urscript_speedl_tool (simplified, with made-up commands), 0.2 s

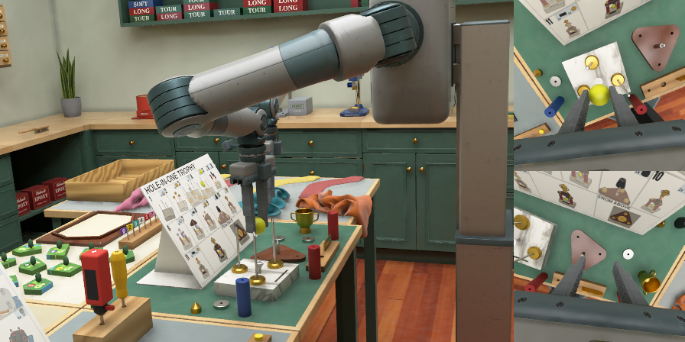R 6 473 1767, 0 100 0, 16 0 99, 56. L -28 480 1522, 1 100 0, 59 0 81, 41. Base. Camera 642, -1 22 98, 100 6 0

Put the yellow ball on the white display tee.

right: speedl(in_tool([0.000, 0.000, 0.000, 0.00, 0.00, 0.00]), a=5)
right: rq_move(143)
left: speedl(in_tool([-0.002, 0.001, 0.132, 0.00, 0.00, 0.00]), a=5)
left: rq_move(193)
set_base([0.000, 0.000, 0.00])
